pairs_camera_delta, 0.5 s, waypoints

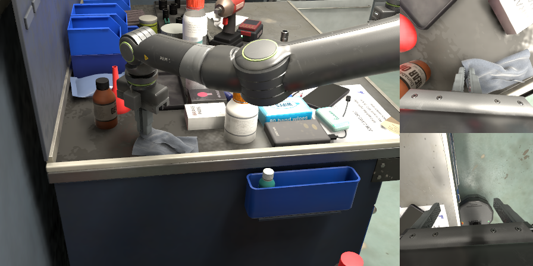R 535 -241 1311, -2 84 55, 99 -6 14, 110. L -128 -13 1055, -3 78 62, 83 36 -42, 8. Camera 1496, 3 -84 -55

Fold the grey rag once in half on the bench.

R: position x=+0 y=+0 z=-1 rotation rx=+0.1 ry=-0.1 rz=+0.1 | L: position x=-7 y=-4 z=-21 rotation rx=+1.4 ry=-6.8 rz=-1.9 grip=-1
